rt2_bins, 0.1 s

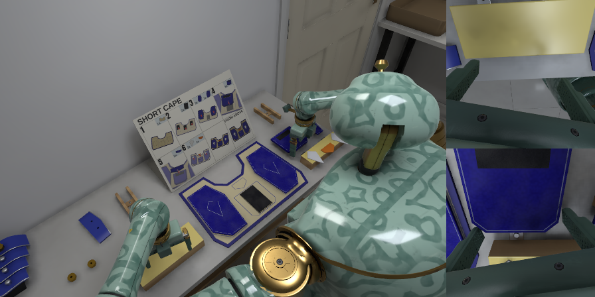R 450 -285 834, -1 0 -100, 23 -97 0, 110. L 371 358 915, -1 0 -100, -27 -96 0, 110. Base. Camera -51 420 1746, 56 -38 -74, -63 -78 -8

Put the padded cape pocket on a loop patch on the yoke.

0 128 128 128 128 128 128 46 128 128 128 128 128 128 0 128 128 128
